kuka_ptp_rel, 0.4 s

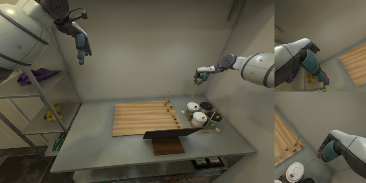R joints 106 65 -105 70 111 -41 -25, 810 -572 305, 10 2 -100, 93 35 10, 0, tips 21 49 153, 24 71 155, 9 55 79. L joints 90 39 -47 100 56 -103 43, 743 196 561, 0 0 -100, -100 0 0, 119, tips 22 14 152, 30 -130 154, 6 -130 154. Torso joints 552. Base. Camera 138 -10 748, 81 -10 -58, -12 -99 0

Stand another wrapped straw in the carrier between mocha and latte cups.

R: PTP_REL {A1 -2.03, A2 2.21, A3 3.45, A4 -4.24, A5 8.93, A6 -6.87, A7 -16.65}
R: GRIP(0.4)
L: PTP_REL {A1 -0.05, A2 0.00, A3 -0.01, A4 -0.21, A5 -0.01, A6 0.14, A7 -0.15}
